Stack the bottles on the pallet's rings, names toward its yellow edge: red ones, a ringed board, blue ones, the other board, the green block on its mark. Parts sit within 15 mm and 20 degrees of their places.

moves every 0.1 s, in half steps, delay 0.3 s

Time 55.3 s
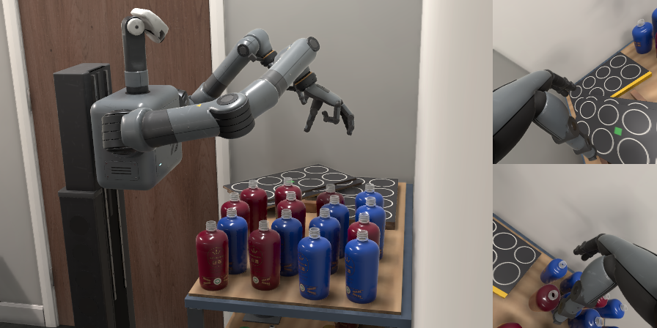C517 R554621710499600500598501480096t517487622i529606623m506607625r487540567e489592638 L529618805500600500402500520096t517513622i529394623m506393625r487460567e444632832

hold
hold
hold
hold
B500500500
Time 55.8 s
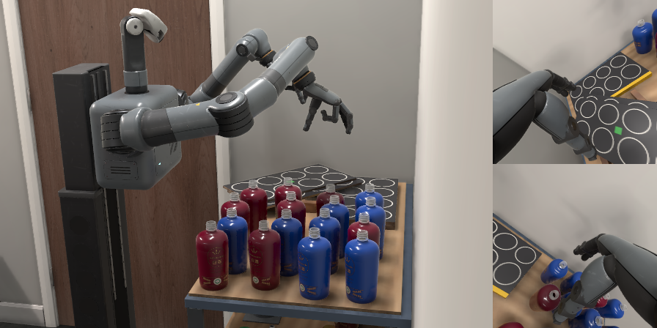C517 R553620712500600499598500480096t517487622i529606623m506607625r487540567e489592639 L528617806500600500402500520096t517513622i529394623m506393625r487460567e443632833

R500502500504500501500
R497504503509502503500
R494506506517502505500
R492508509527502507500e498518479
R489508509533504509500e494522469
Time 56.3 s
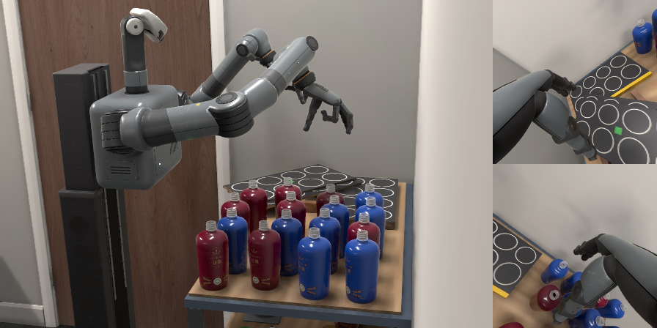C517 R553621712499600502598501480096t517487622i529606623m506607625r487540567e489593638 L527617806500600500402500520096t517513622i529394623m506393625r487460567e443632833

R487506510541508512500e492532465
R485502513551510516500e489538459
R482494510557514519500e488540458
R480484506561518523500e482548452
R479474499568520527500e477556449
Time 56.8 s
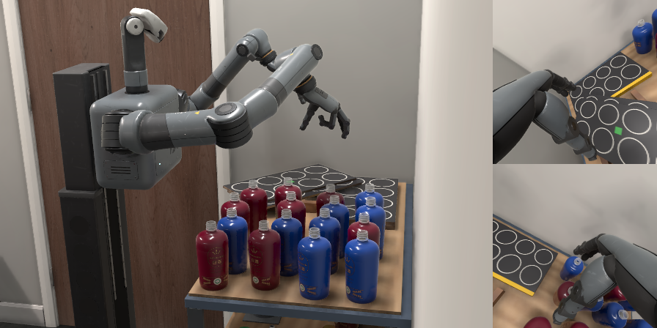C517 R550622716491594532596517478096t517487622i529606623m506607625r487540567e487600630 L527617806500600500402500520096t517513622i529394623m506393625r487460567e443632833

R481464488575524531500e469558445
R484452476580528536500e458558437
R487440459583530541500e451558439
R489432442587534545500e442560439
R495428422588536550500e434560442
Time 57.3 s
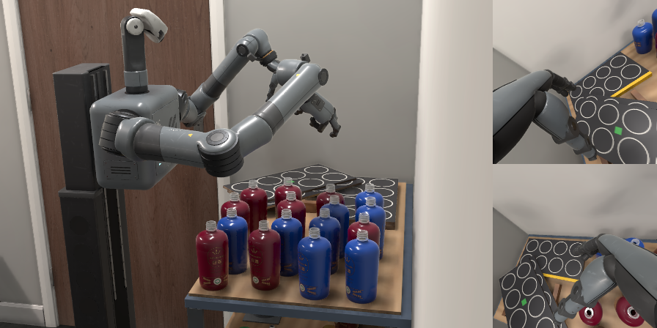C517 R544614718485552584583553482096t517487622i529606623m506607625r487540567e479615615 L527617806500600500402500520096t517513622i529394623m506393625r487460567e443632833

R500428402591536555500e424558443
R501430384594536561500e417548445
R501438367594534564500e409542448
R502450354594532564500e402536452
R502466349596532565500e399526458
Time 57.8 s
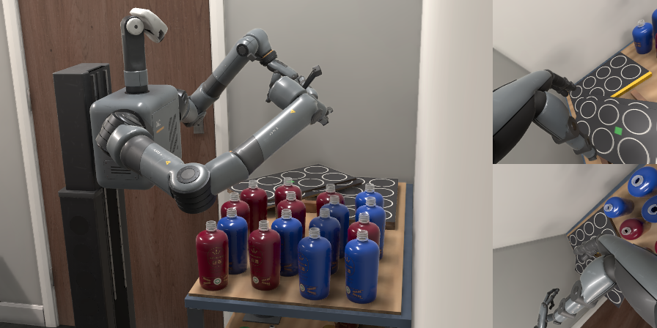C517 R544592698515469594548585520096t517487622i529606623m506607625r487540567e460629599 L527617806500600500402500520096t517513622i529394623m506393625r487460567e443632833

R501482347597530569500e395518462
R495498350597528569500e395504468
R491516360597526569500e399494475
R487530370601524571500e405484480
R486538383603522569500e411470483
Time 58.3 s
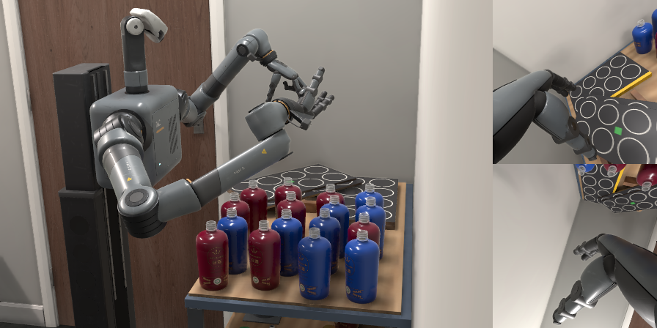C517 R545581654571436531515556582096t517487622i529606623m506607625r487540567e432633587 L527617806500600500402500520096t517513622i529394623m506393625r487460567e443632833

R484542396601522565500
R486542408596522559500
R489540414588526552500
R492542414580530550500
R490544415570532546500e466450498
